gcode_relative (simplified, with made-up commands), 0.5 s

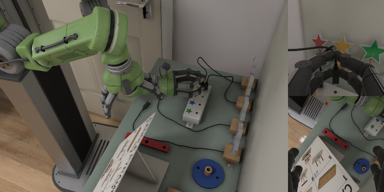R 351 -179 251, 3 16 -99, 84 53 12, 126, tips 18 -74 147, 18 74 147, -18 74 147, -18 -74 147. L 513 64 113, 96 27 -1, 27 -96 2, 0, tips 19 2 147, 18 -7 147, -18 -11 146, -18 11 146. Base. Camera 545 -598 782, -24 62 -75, 96 28 -7

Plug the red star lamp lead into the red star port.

T1 G91 G1 X0.1 Y0.0 Z0.0
T2 G91 G1 X3.7 Y-1.5 Z-6.7 A0.8 B-0.8 C-0.6 S0.0
